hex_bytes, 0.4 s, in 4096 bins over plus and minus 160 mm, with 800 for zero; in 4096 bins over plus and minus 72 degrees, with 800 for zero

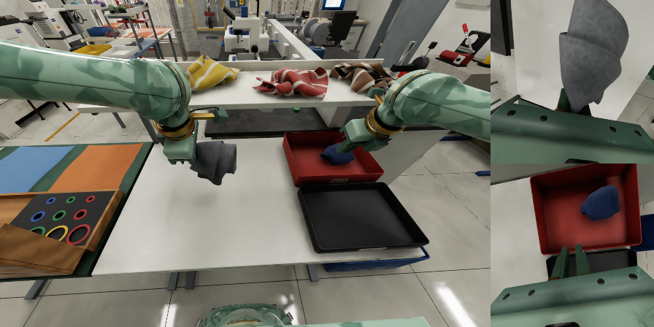R 291 328 353, -6 93 36, 99 1 14, 13. L -132 310 296, -1 97 24, 5 24 -97, 7. Base. Head -3 48. Camera 505, 0 74 67, 100 0 0

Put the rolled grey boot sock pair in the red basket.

800800800800800800E1A800800800800800800F4B800742800800800
